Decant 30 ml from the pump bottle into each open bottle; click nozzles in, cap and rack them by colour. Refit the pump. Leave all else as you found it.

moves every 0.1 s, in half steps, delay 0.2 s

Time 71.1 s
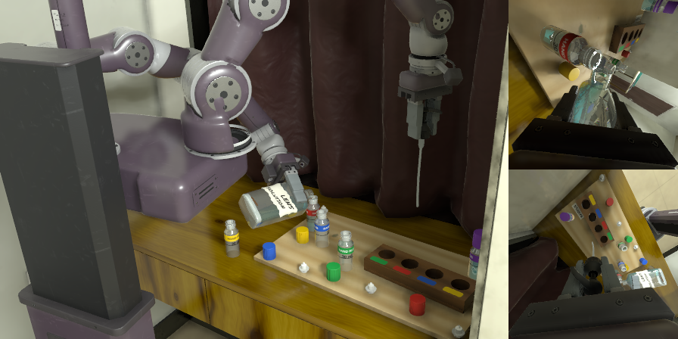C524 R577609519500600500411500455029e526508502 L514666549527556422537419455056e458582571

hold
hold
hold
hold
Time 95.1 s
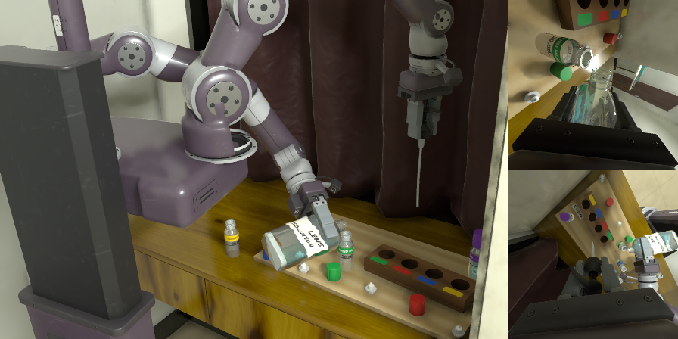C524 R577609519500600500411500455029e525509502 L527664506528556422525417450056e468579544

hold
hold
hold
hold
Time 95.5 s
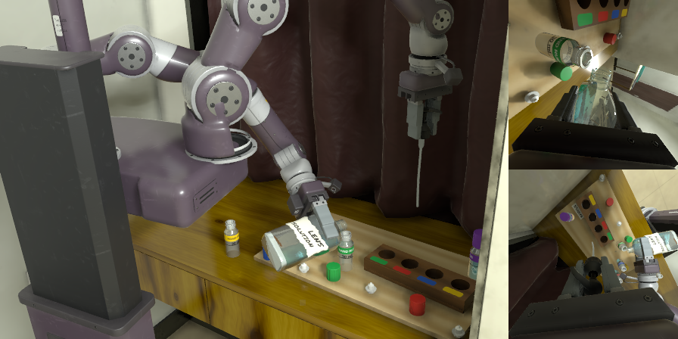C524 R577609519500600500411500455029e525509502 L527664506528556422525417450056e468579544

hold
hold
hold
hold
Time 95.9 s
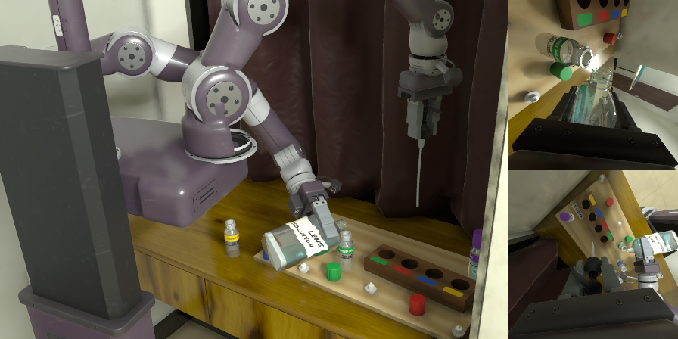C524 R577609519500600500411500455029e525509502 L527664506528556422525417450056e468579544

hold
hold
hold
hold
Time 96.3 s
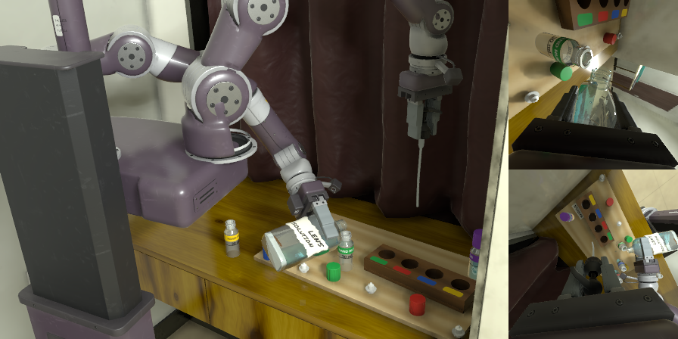C524 R577609519500600500411500455029e525509502 L527664506528556422525417450056e468579544

hold
hold
hold
hold
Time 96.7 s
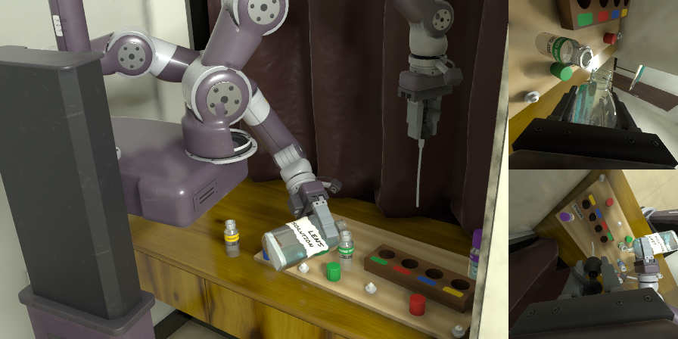C524 R577609519500600500411500455029e525509502 L527664506528556422525417450056e468579544

hold
hold
hold
hold
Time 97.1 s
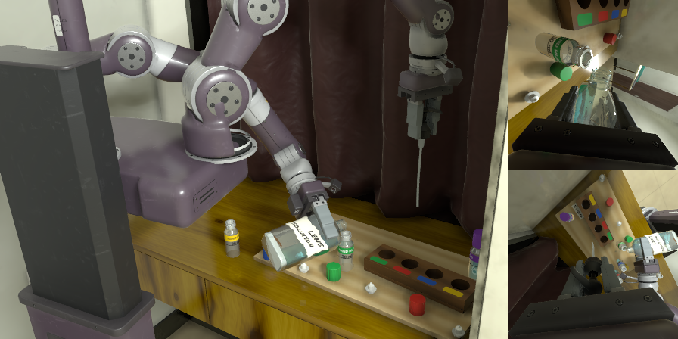C524 R577609519500600500411500455029e525509502 L527664506528556422525417450056e468579544

hold
hold
hold
hold
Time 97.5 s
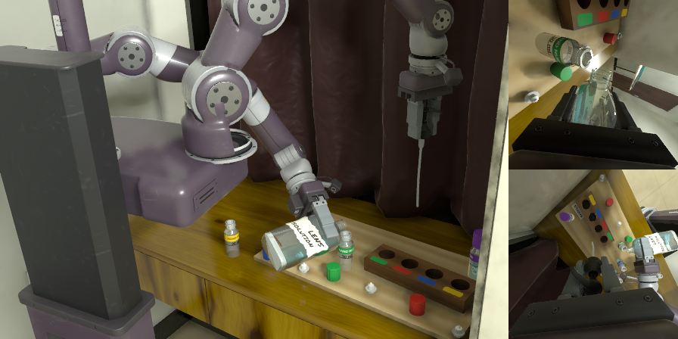C524 R577609519500600500411500455029e525509502 L527664506528556422525417450056e468579544

hold
L497498499499500503500
L496500498499498503500
L496504498499496503500
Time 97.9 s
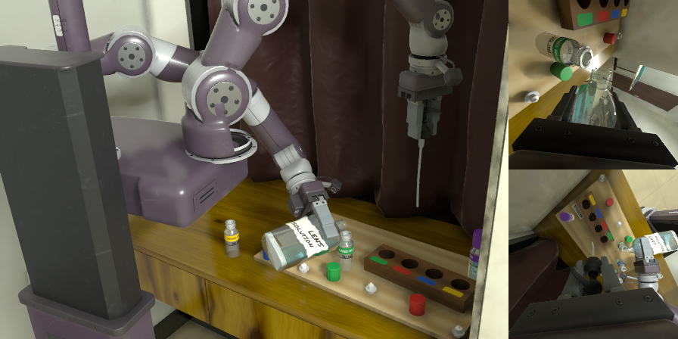C524 R577609519500600500411500455029e525509502 L527665506527556422526417450056e468579544

L496504498499496505500
L498504497497496507500
L498502497497496507500
L500500496497494507500
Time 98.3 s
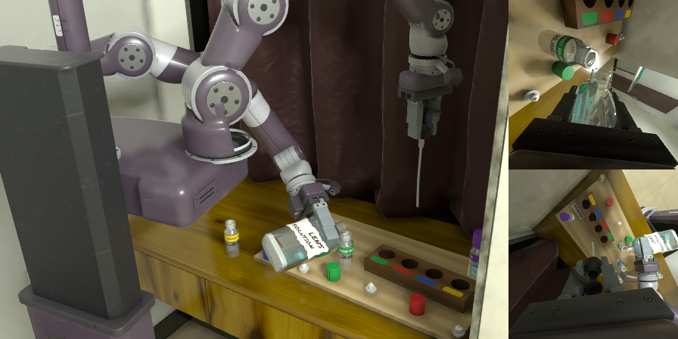C524 R577609519500600500411500455029e525509502 L527666505527556422530418451056e468579544

L501496497496494509500
L501494497496494509500
L499494498498494508500
L499494498497494507500
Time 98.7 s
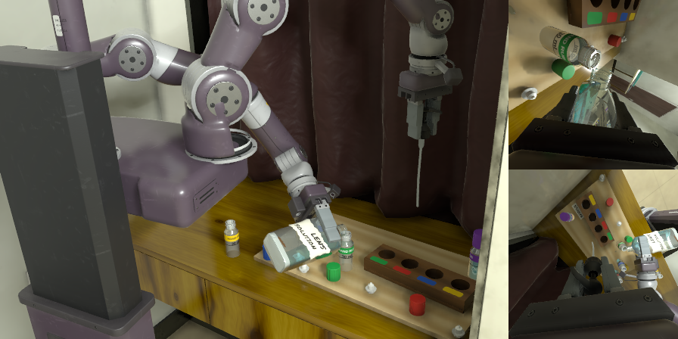C524 R577609519500600500411500455029e525509502 L528666505527556422537419455056e468580543

L499494498499496505500
L499496498498498504500
L499496498499498503500
hold
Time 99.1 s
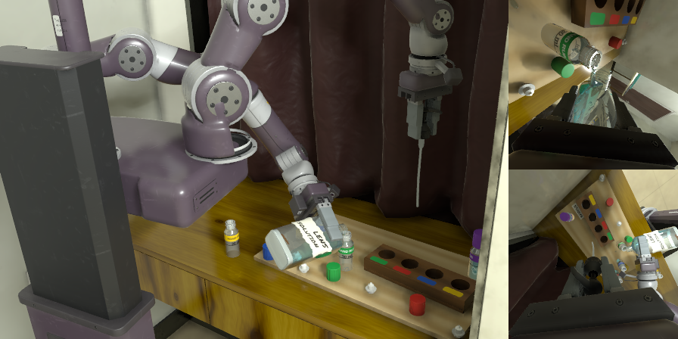C524 R577609519500600500411500455029e525509502 L528665504527556422542420457056e468580543

hold
hold
hold
hold
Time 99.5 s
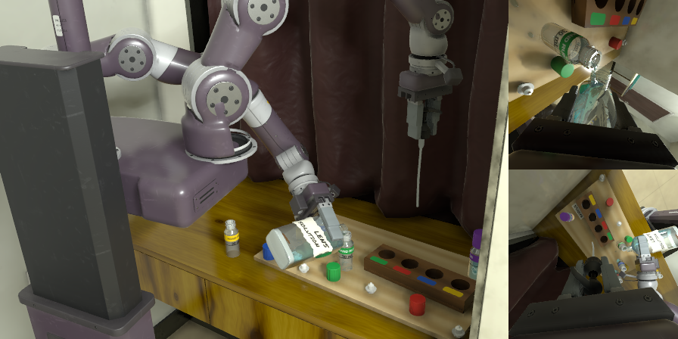C524 R577609519500600500411500455029e525509502 L528665504527556422543420458056e468579543

L497496499498500501500
hold
hold
hold
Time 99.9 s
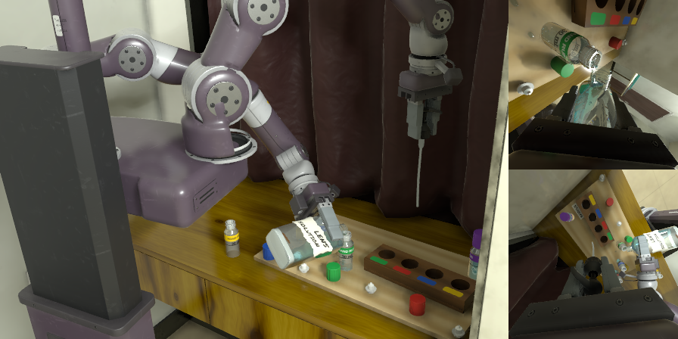C524 R577609519500600500411500455029e525509502 L528665504527556422543420458056e468580543

hold
L497498499500498500500
hold
hold
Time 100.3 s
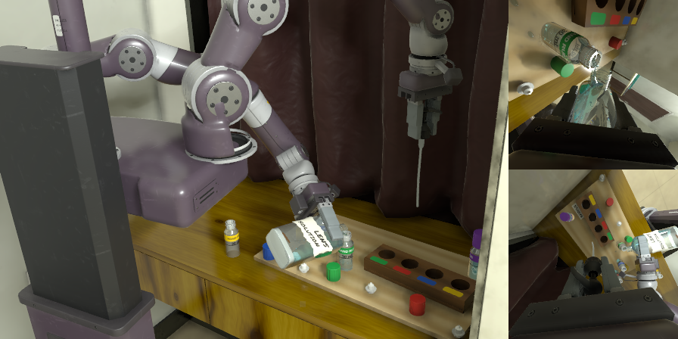C524 R577609519500600500411500455029e525509502 L528665504527556422543420458056e468580543

hold
L496496498
L496496498499500503500
hold
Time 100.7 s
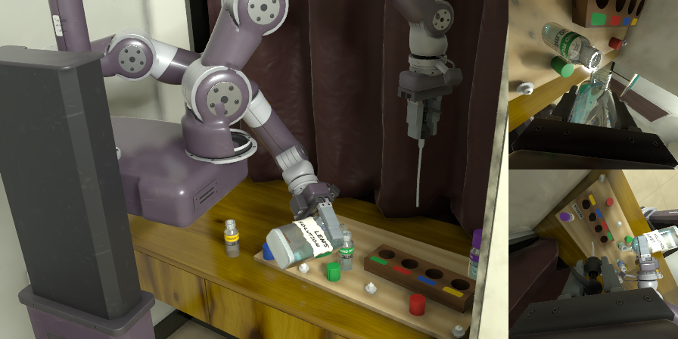C524 R577609519500600500411500455029e525509502 L528665504528556422544420458056e468579543

hold
hold
hold
hold
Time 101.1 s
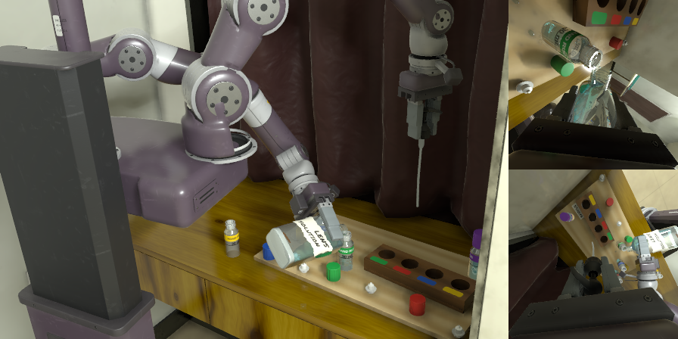C524 R577609519500600500411500455029e525509502 L528665504527556422545421459056e469579543

L499498498500498500500
hold
L497496499
L497496499498500501500
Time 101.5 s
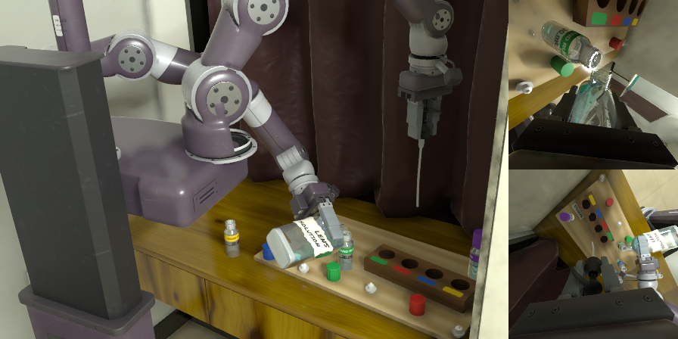C524 R577609519500600500411500455029e525509502 L528665504528556422545421459056e469579543

hold
hold
hold
hold
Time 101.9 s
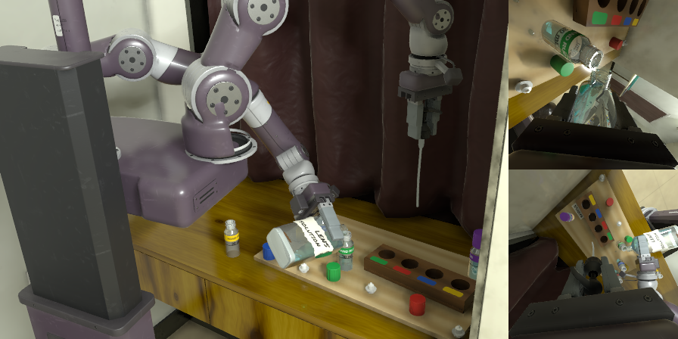C524 R577609519500600500411500455029e525509502 L528665504527556422545421459056e469580543

hold
L497496499501498502500
hold
hold
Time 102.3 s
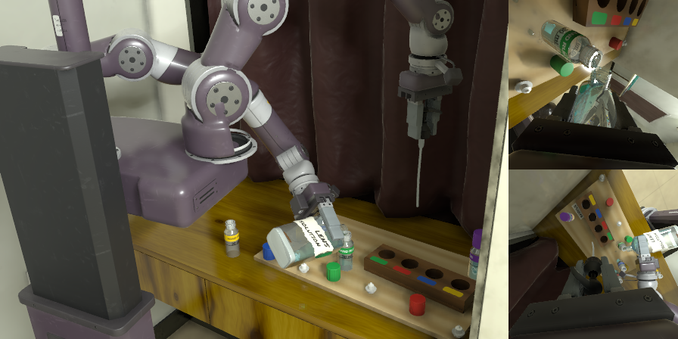C524 R577609519500600500411500455029e525509502 L528665504527556422546421459056e469580543

hold
L498498501498500501500
hold
L496498500501502497500
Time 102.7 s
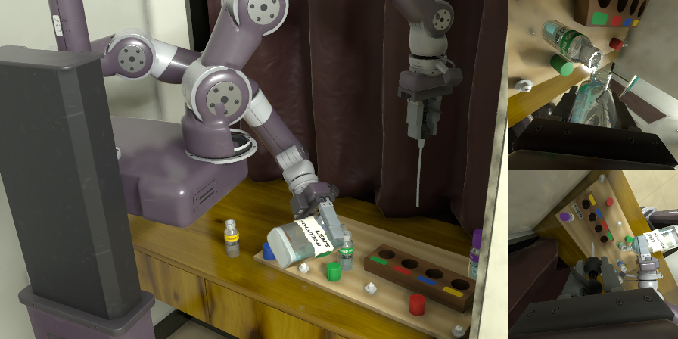C524 R577609519500600500411500455029e525509502 L528665504527556422546421460056e469579543

L495498499501502495500
L495500499503504493500
L494502501503506493500
L494502501502506492500
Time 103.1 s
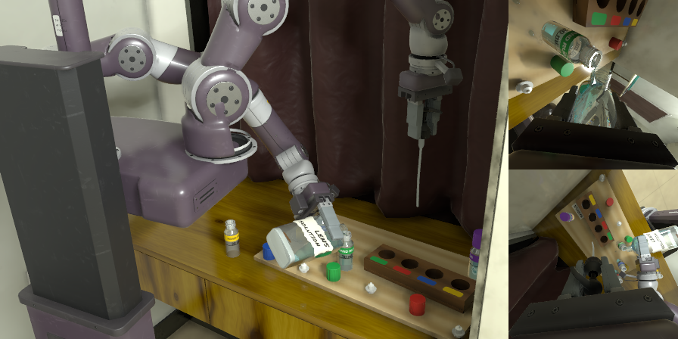C524 R577609519500600500411500455029e525509502 L528665504528556422544420459056e469579543

L494502501502506492500
L494502501504506491500
L494502501504506491500
L496500500502506492500
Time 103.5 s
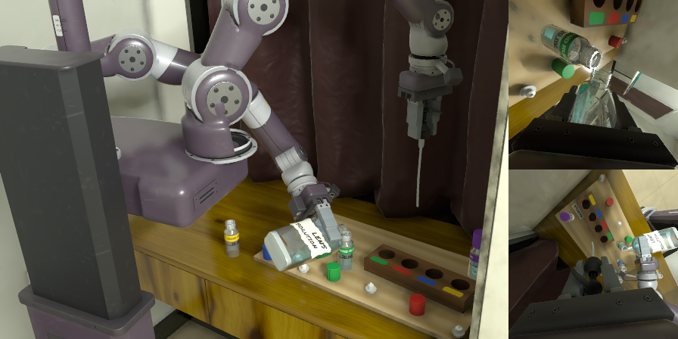C524 R577609519500600500411500455029e525509502 L527666505527556422537419455056e468580543

L496500500501504495500
L497500502501502497500
L497498499
hold
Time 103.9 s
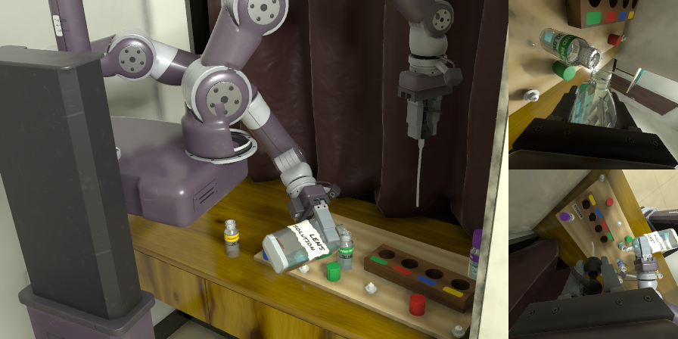C524 R577609519500600500411500455029e525509502 L527667505528556422532418453056e468581544

hold
hold
hold
hold
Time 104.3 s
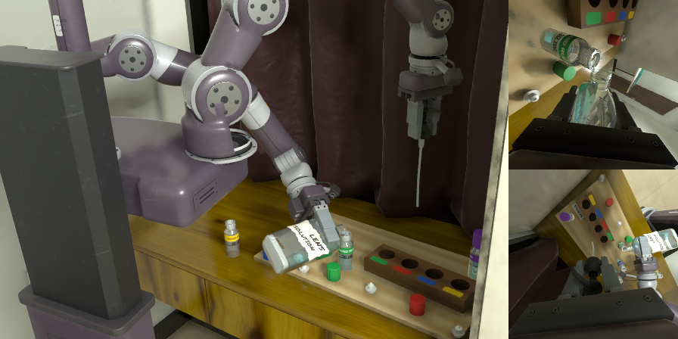C524 R577609519500600500411500455029e525509502 L527667505528556422532418453056e468581544

hold
hold
hold
hold
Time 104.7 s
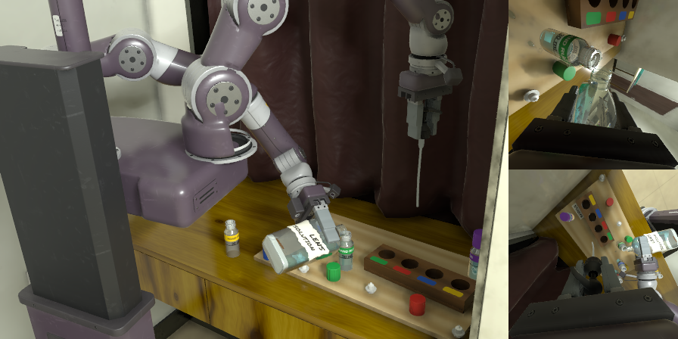C524 R577609519500600500411500455029e525509502 L527667505528556422532418453056e468581544

hold
hold
hold
hold
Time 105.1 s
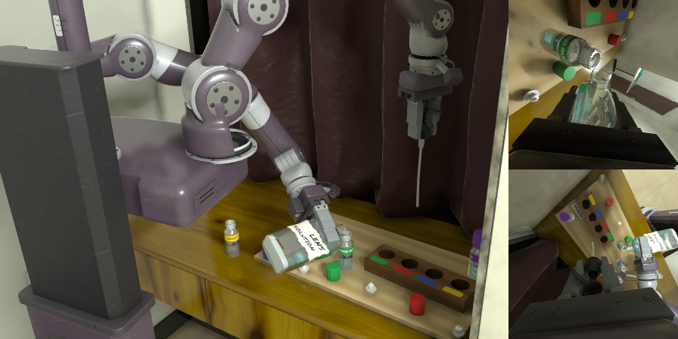C524 R577609519500600500411500455029e525509502 L527667505528556422532418453056e468581544

hold
hold
hold
hold
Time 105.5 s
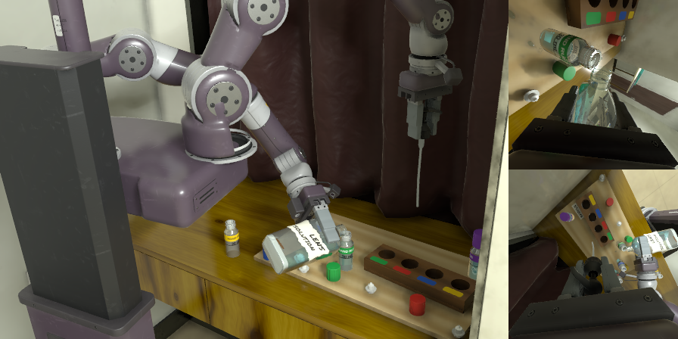C524 R577609519500600500411500455029e525509502 L527667505528556422532418453056e468581544

hold
hold
hold
hold
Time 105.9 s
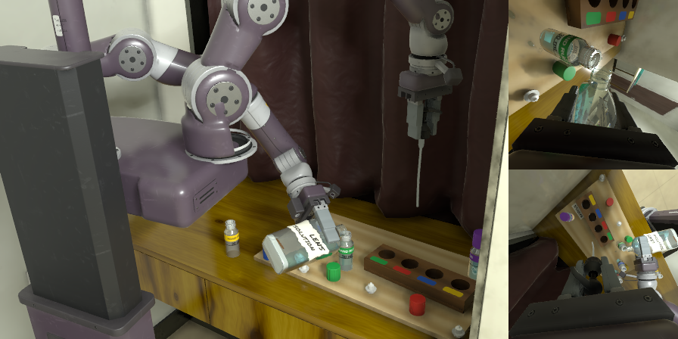C524 R577609519500600500411500455029e525509502 L527667505528556422532418453056e468581544

hold
hold
L500492500
L502486499501502497500
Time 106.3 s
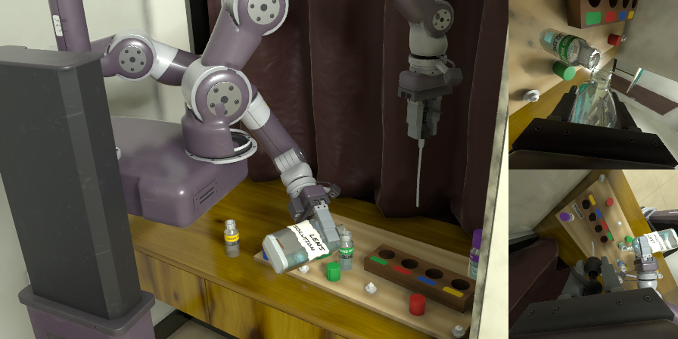C524 R577609519500600500411500455029e525509502 L527667505528556422532418453056e468581544

L499484498
L491484501501502497500
L485484502501502497500
L478488506501502497500
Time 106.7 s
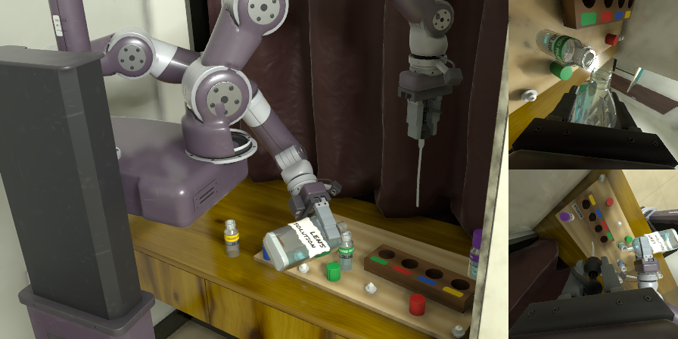C524 R577609519500600500411500455029e525509502 L527664505528556422530418452056e468578544

L475488508501502497500
L468490510
L464492510500502500500
L461494512500502500500
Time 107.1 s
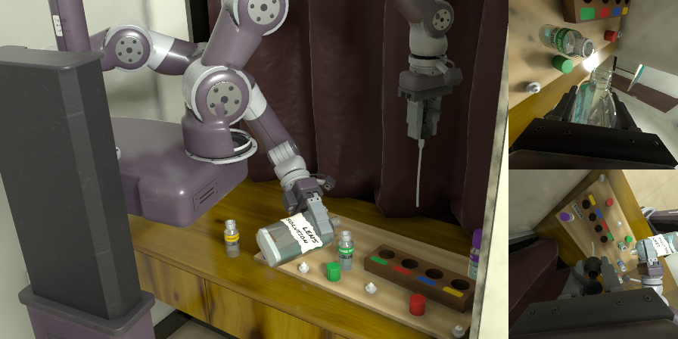C524 R577609519500600500411500455029e525509502 L523662506528556422528417451056e467575545

L457494514
L454496514500502500500
L453498515
L453498515
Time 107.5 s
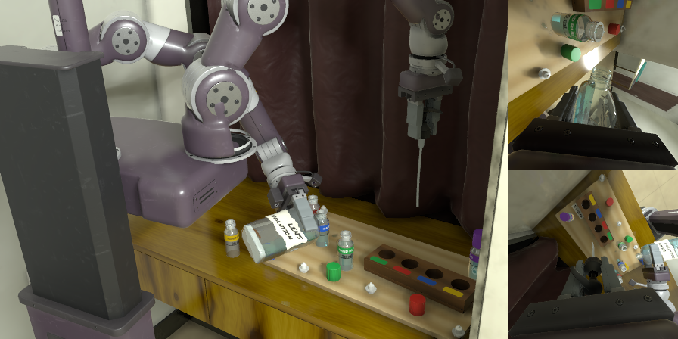C524 R577609519500600500411500455029e525509502 L515661509528556422527417451056e466570547

L453498515
L451500516
L451500516
L453498515
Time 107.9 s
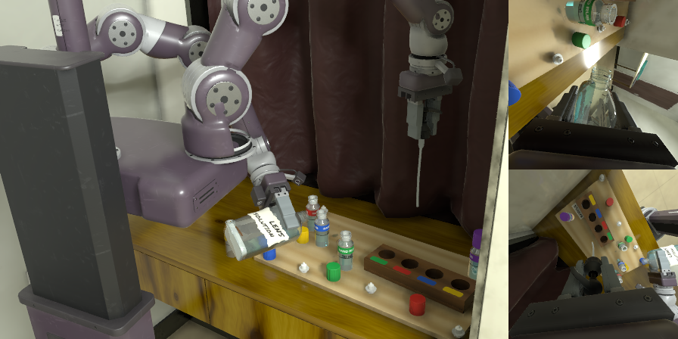C524 R577609519500600500411500455029e525509502 L506661513528556422527417450056e463566551

L453500515
L453500515
L455498515
L454498514
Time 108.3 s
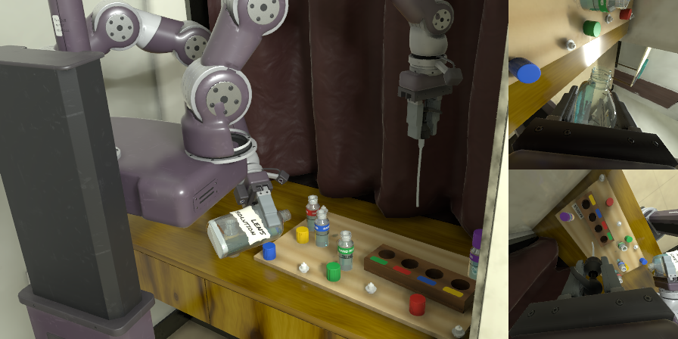C524 R577609519500600500411500455029e525509502 L496662516528556422527417451056e460564555

L453500515
L453500515
L453498515
L453498515
